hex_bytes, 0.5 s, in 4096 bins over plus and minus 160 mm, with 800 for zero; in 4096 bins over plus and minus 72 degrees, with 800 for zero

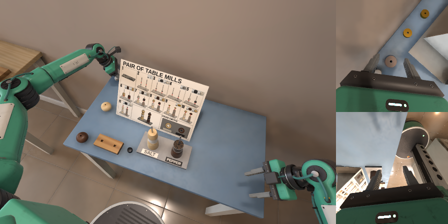R 317 624 110, -50 87 1, -1 0 -100, 60. L -232 742 727, 50 86 9, 18 -1 -98, 68. Base. Camera 806, 4 84 54, 100 -4 0

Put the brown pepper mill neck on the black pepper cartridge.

8008008008008008007506EC7FB9D0800800800627800800800
